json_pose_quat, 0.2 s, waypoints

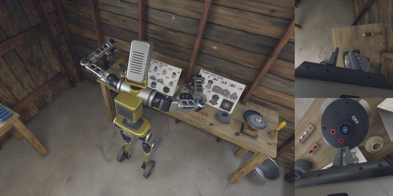R 522 -312 127, 0 0 -100, 43 90 0, 9. L 380 531 313, 12 36 -93, 95 -32 0, 32. Base. Camera -701 -493 1352, 58 32 -75, 50 -86 2
{"right": {"position": [0.522, -0.312, 0.127], "rotation": [0.002, 0.223, 0.975, -0.001], "gripper": 0.009}, "left": {"position": [0.380, 0.531, 0.313], "rotation": [0.112, -0.797, -0.573, -0.155], "gripper": 0.032}, "base": [0.000, 0.000, 0.000]}

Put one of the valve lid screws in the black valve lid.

{"right": {"position": [0.522, -0.314, 0.115], "rotation": [0.001, 0.225, 0.974, -0.001], "gripper": 0.000}}
